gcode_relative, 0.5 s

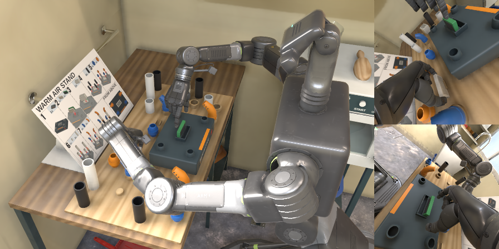R 424 -216 147, -1 0 -100, 7 100 0, 53, tips 15 0 124, 15 94 126, 6 43 70, -10 40 61, -22 39 55. L 552 -76 50, 0 0 -100, -1 100 0, 44, tips 15 -6 125, 15 -86 126, 6 -43 73, -10 -40 65, -21 -39 59. Base. Camera 90 770 1009, 23 -72 -65, -95 -31 0

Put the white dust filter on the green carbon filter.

T1 G91 G1 X21.0 Y-69.9 Z6.2 A-0.1 B-0.6 C-19.1 S53.7
T1 M100 (middle) 0.0 0.1 1.6
T1 M100 (ring) 0.1 -0.1 2.8
T1 M100 (little) 0.8 -0.3 2.6
T2 G91 G1 X-0.7 Y0.0 Z15.3 A0.0 B0.0 C0.0 S28.6
T2 M100 (thumb) 1.4 -10.7 -2.0
T2 M100 (index) 0.8 9.8 -1.9
T2 M100 (middle) 0.0 -0.1 -4.6
T2 M100 (ring) 0.2 0.2 -4.4
T2 M100 (little) 0.1 -0.1 -2.5
